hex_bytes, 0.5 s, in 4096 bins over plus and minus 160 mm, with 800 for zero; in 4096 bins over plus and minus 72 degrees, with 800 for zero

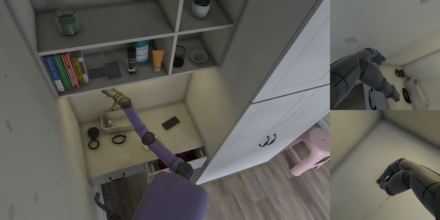R -283 1228 940, -48 73 48, -52 -68 51, 0, tips 17 36 104, 26 50 106, 7 50 106. L -235 1524 362, 1 6 100, 96 -30 1, 83, tips 17 11 104, 26 -92 107, 7 -92 107. Camera 1688, 8 83 55, 100 -9 0

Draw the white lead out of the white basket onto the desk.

6CCA034526EC7E5811FFF800800800800800800800800800800800800800800800000800800800800800800800800800
